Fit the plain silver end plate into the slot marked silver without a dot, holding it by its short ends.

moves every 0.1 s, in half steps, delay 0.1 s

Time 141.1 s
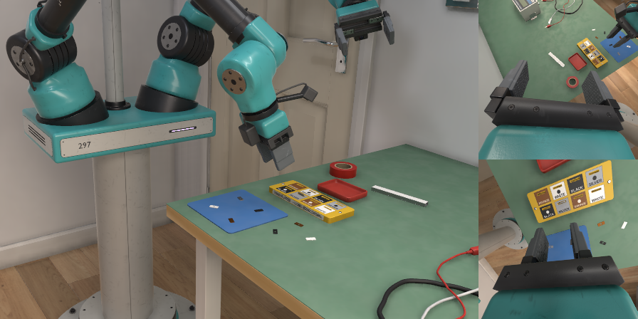C520 R523591496541589520545499411040 L574541551512552415404527503094

hold
hold
hold
hold
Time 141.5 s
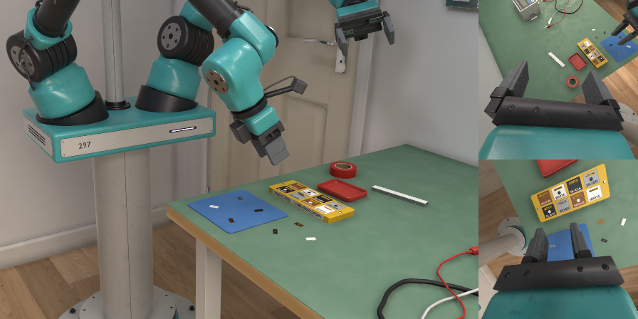C520 R522589496545587521543499410040 L574541551512552415404527503094

hold
hold
hold
hold
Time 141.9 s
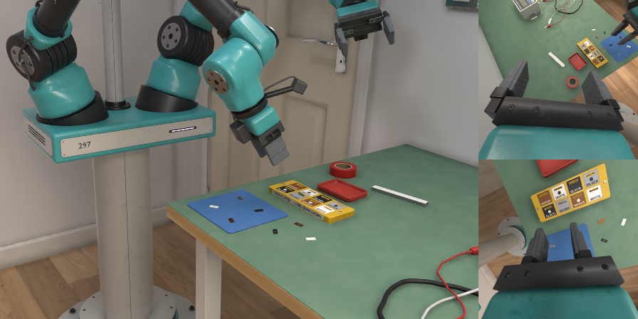C520 R522589496545587521543499410040 L574541551512552415404527503094

hold
hold
hold
hold
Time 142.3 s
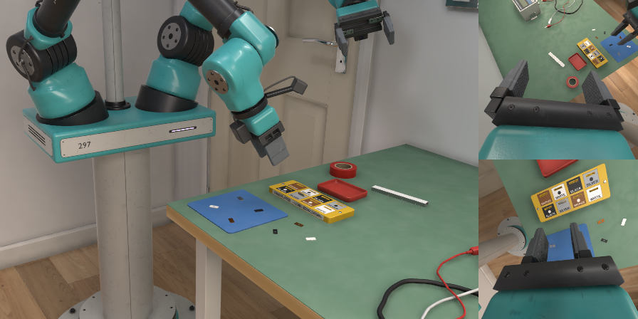C520 R522589496545587521543499410040 L574541551512552415404527503094

done
